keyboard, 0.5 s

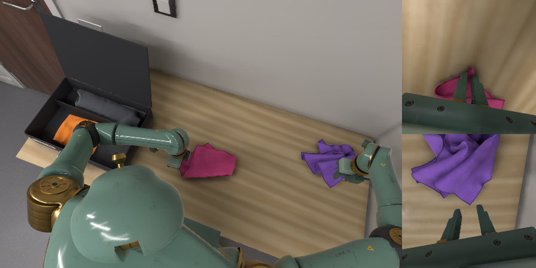R 533 950 264, 0 100 0, 98 0 -20, 31. L -67 1021 345, 1 100 0, 29 0 96, 9. Base. Camera 1838, 2 91 41, 100 -2 0

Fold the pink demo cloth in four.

L> r2 w1 x5
